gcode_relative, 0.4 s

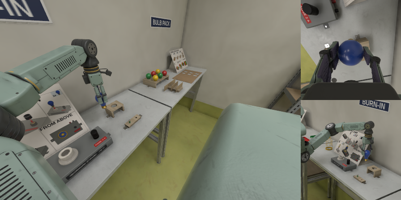R 736 -222 180, 2 0 -100, 99 -16 2, 58. Base. Camera 216 -65 485, 56 -61 -57, -73 -68 0

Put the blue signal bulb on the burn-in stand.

G91 G1 X-31.3 Y60.0 Z6.7 A-0.3 B0.2 C45.5 S55.0
